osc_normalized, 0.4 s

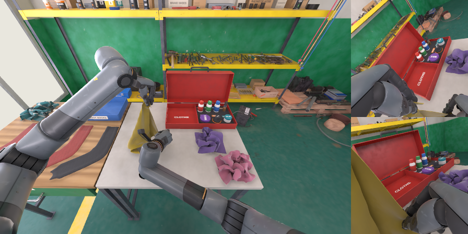R 597 89 917, 66 40 -64, 52 -86 0, 0, tips 17 41 124, 24 51 125, 6 50 125, -14 43 57. L 600 116 1128, 0 1 -100, -82 57 0, 0, tips 16 -39 125, 24 -52 125, 6 -50 125, -14 -43 56. Base. Head 0 42. Camera 134 0 1461, 74 0 -67, 0 -100 0

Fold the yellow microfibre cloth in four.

[-0.010, -0.029, 0.040, -0.056, 0.014, 0.071, 1.00, 0.000, 0.000, 0.000, 0.000, 0.000, 0.000, 0.000, 0.000, 0.000, 0.000, 0.000, 0.000, -0.017, 0.036, 0.002, -0.001, 0.001, -0.041, 1.00, 0.000, 0.000, 0.000, 0.000, 0.000, 0.000, 0.000, 0.000, 0.000, 0.000, 0.000, 0.000, 0.000, 0.000, 0.000, 0.000, 0.000]
